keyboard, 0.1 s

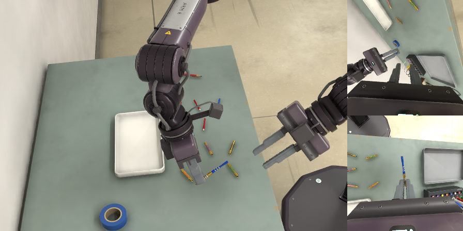R -4 831 672, 29 94 -20, 12 -25 -96, 6. L 132 771 668, -80 57 -18, 55 60 -58, 24. Camera 955, -5 69 72, 100 7 0

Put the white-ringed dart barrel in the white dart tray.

R> a14 f1 w16 k1 q2 j2 x6 L> d13 r4 s2
